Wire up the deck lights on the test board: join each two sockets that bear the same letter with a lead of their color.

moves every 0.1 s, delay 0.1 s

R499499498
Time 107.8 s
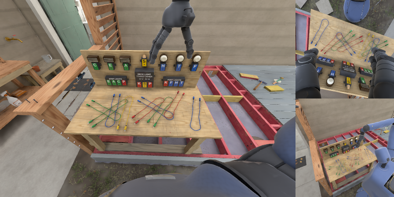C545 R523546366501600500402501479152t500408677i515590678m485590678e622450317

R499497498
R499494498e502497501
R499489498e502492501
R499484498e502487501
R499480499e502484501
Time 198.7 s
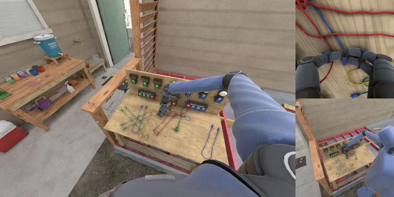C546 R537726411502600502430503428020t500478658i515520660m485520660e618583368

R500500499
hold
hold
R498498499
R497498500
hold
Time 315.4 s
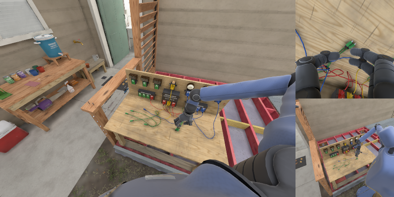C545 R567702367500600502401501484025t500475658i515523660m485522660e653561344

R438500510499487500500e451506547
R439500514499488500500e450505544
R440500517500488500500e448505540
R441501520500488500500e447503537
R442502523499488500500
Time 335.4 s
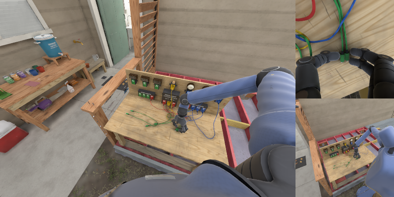C546 R571724368507599491563488423025t500475658i515523660m485523660e645569351

R500506500
R499503499
hold
hold
hold
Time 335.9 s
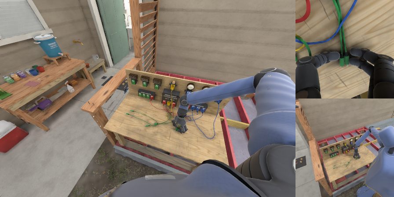C546 R571726368507599491563488423025t500475658i515523660m485523660e644570352

hold
R499493499
R499486499
R499483499500500499500
R498482499
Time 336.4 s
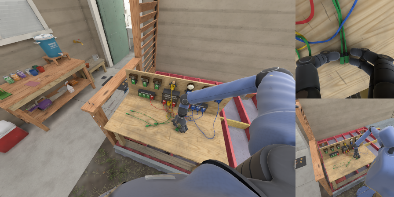C546 R570721368508599491563488423025t500475658i515523660m485523660e645568351

R499483499
R500486498e503492498
R500492497
R500496498
hold
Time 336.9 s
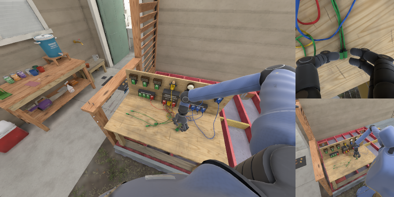C546 R571717368508599491563488423025t500475658i515523660m485523660e646565350

hold
R498499497500499500500
R497500493501499500500
R495501488502498501500
R493502484503497502500
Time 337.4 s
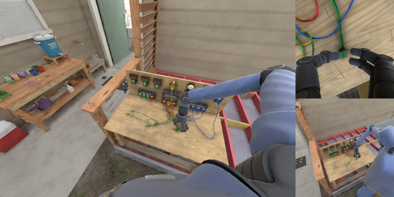C546 R569717365507599493565490424025t500475658i515523660m485523660e647566350

R491503480503497503500
R491505478503497503500e512511487
R490508478503496504500e514517483
R491511480504496504500e513517483
R492512484503497503500
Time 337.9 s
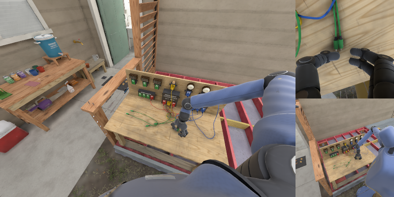C546 R565721355502600498570497428025t500475658i515523660m485523660e651572344

R494513489502498502500
R496510494
R498506497
R500502499
R501500500
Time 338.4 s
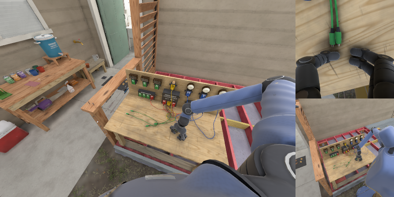C546 R564726352500600500571500429025t500475658i515523660m485523660e651575343

R502499502
R503499504
R502498506
R500498508
R500498510
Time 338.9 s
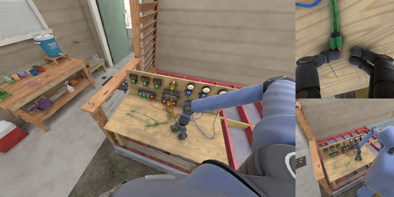C546 R565726356500600500571500429025t500475658i515523660m485523660e652575343

R500499510
R502499510t500501500
R504499509
R506498510
R507498510
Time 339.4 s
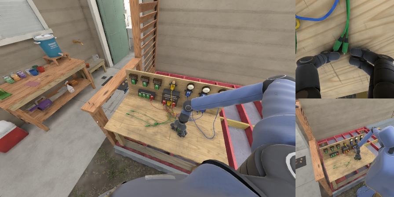C546 R567726361500600500571500429024t500476658i515523660m485523660e652574343

R508498510
R509499509
R508499508
R506499506t500499500
R504498504
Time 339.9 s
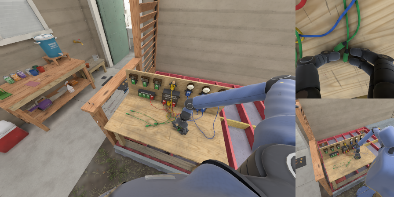C546 R571727366500600500571500429024t500476658i515523660m485523660e653573342

R502498502
hold
hold
hold
R502499499501502500500
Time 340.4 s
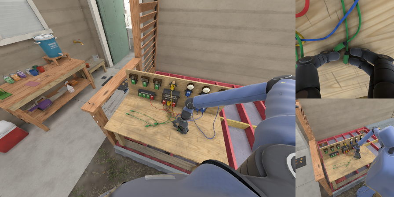C546 R572726367500600500571500429025t500476658i515523660m485523660e654573341

R505499500501505500500e503497497
R506499500500507500500e505497496
R505498500500506500500t500501500
R503499499500504500500
hold
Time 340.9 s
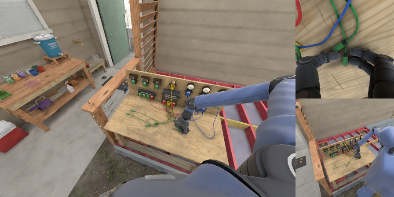C546 R574726368500600500564500423024t500476658i515523660m485523660e655572340

hold
hold
R499496499
R500494499
R502494499
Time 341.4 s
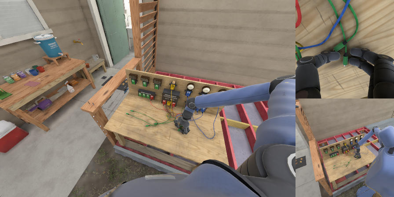C546 R575725368500600500564500423024t500476658i515523660m485523660e656571339

R503497498
R502501498
R500504499
hold
Rt500499500
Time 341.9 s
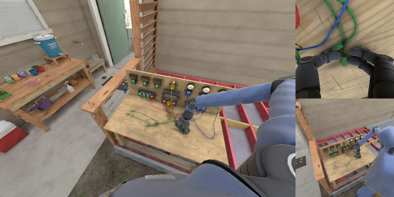C546 R576726368500600500564500423024t500476658i515523660m485523660e656572339

hold
R500499499
hold
hold
hold
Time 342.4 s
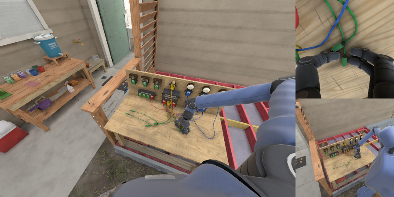C546 R576726368500600500564500423025t500476658i515523660m485523660e656572339

R500499499t500501500
hold
hold
hold
hold
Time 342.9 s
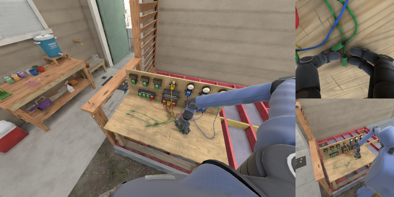C546 R576726368500600500564500423024t500476658i515523660m485523660e656572339

Rt500504500i500495500m500495500
hold
Rt500504500
Rt500503500i500496500m500495500
Rt500503500i500496500m500495500
Rt500503500i500496500
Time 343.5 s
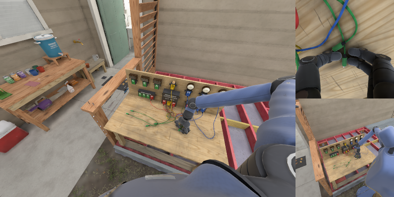C546 R576726368500600500564500423013t500481658i515517660m485517660e656572339

Rt500503500i500496500m500495500
Rt500499500i500496500m500501500
Ri500496500m500501500
Ri500496501
Ri500496500
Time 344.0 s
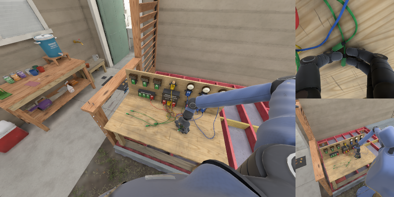C546 R576726368500600500564500423009t500482659i515511660m485515660e656572339

Rt500501500i500501500
Rt500506497i500497498m500496498
Rt500511495i500494496m500492496
Rt500513493i500491495m500489495
Rt500509496i500494497m500492497
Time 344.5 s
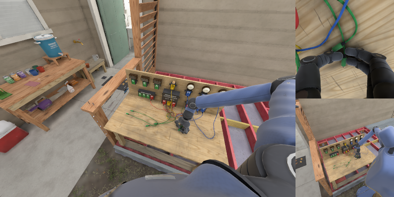C546 R576727368500600500564500423003t500486657i515508659m485514659e656572339

Rt500504498i500497499m500494498
Rt500504499
hold
hold
hold
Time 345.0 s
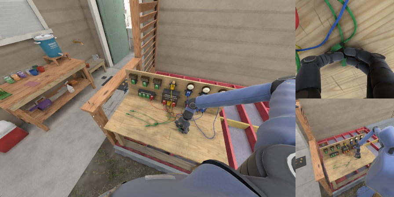C546 R576726368500600500564500423003t500485658i515508659m485514660e656572339

hold
R496495496
R491491492500502500500
R485484486500506500500
R480476480500511500500
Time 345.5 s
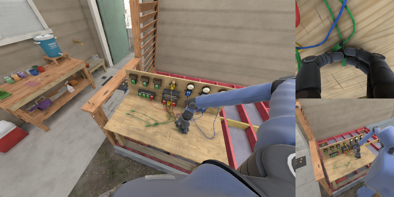C546 R573723365500600500561500420003t500485658i515508659m485514660e656571339

R475466475499518500500e501492501
R472459473499523500500t500507497i500495498m500492497e498490504
R471453476499527500500t500508496i500494497m500491496e496486507
R470450482499529500500t500509495i500493496m500490495
R466449492499529500500t500511494i500492496m500489495
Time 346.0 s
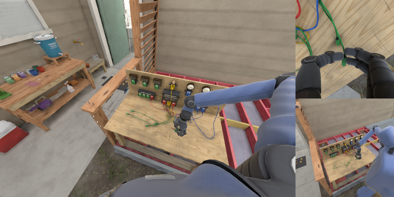C545 R559701354499600501522501402002t500486658i515507659m485514661e655565342

R461453501498529500500t500512493i500492495m500488494
R455458508498529500500i500492495m500487493
R451464514499529500500t500512493i500492495e464486536
R449471516499529500500e459486537
R446475518500530500500e456488537
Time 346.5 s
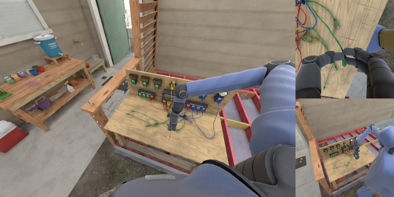C546 R535681359498600501468500405000t500487658i515505659m485514660e637558359

R447479521500530500500e455492533
R449482527500529500500e456493529
R455484535500529501500e462494522
R461486543501529501500e470494517
R472489549501529501500e475490513
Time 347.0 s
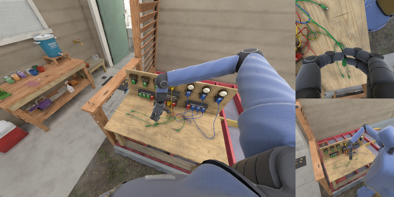C546 R513673373498600502427500431000t500487658i515505659m485514660e614554374

R481491555501529501500
R490494557501529501500
R497495559501529500500
R504496559501529500500
R507497559502529500500
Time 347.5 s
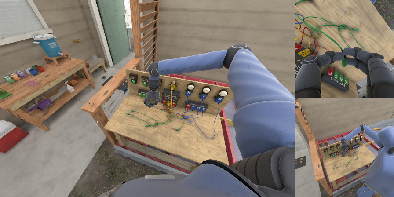C546 R506670404500600503402500479000t500487658i515505659m485514660e606552378

R511498558502528500500
R513499555502526500500
R514499547502521500500
R512499537502515500500
R509499525501508499500e490483505
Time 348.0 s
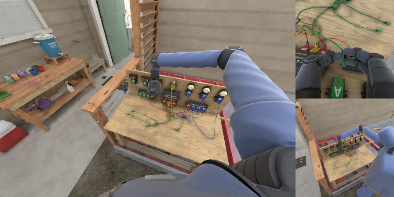C546 R512670432501600504403500525000t500487658i515505659m485514660e602555379

R506499515501504499500e490481504
R502497506
R501499500t500511494i500493497m500488495
Rt500507496i500496498m500491496
Rt500505497i500498499m500492497
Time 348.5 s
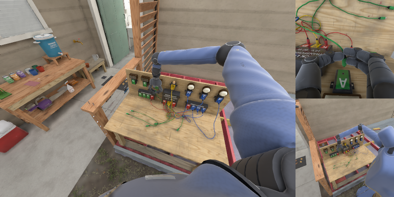C546 R515670439502600504405500531000t500487658i515505659m485514660e600549380

Rt500506497
hold
R499498500501501500500i500497498
R499498502501502500500
R500498503501502500500
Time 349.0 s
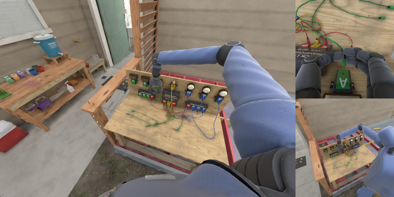C546 R515670439502600505405500532001t500486659i515505659m485514661e600550380

R500498503500502500500
R500498503500502500500
R500498503501502500500
R500498503501502500500
R500498503501502499500
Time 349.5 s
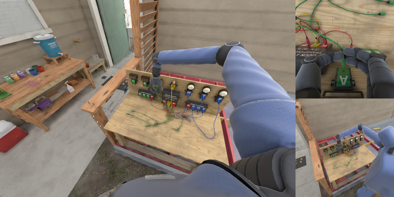C546 R515670441502600506406500535001t500486659i515505659m485514661e600550380

R500498503
R500498503500501500500
R501498503
R501498503
R501498503
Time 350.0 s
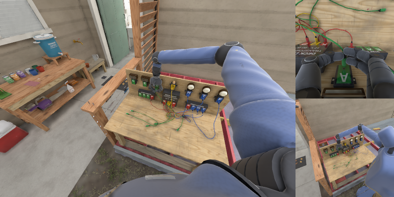C546 R516670444502600506407500537001t500486659i515505659m485514661e599550380

R501498504
R501498504
R500498503e495493502
R501498504t500508496i500496498m500491496e494490502
R501498506t500509495i500495497m500490495e494491502
